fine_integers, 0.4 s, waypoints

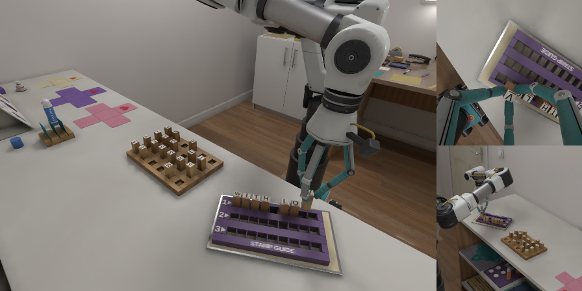R 521 141 94, 3 -2 -100, 44 -90 3, 16, tips 0 -13 199, 13 7 200, -13 7 200. Base. Camera 950 221 477, -66 -51 -56, -61 79 0
52108,14109,9401,30288,7101,341,1614,0,-1290,19916,1346,746,19986,-1330,717,19965,0,0,0

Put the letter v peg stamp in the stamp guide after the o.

52122,14084,5963,30193,7101,364,91,0,-1144,19865,575,513,19773,-540,564,19750,-7,12,-1
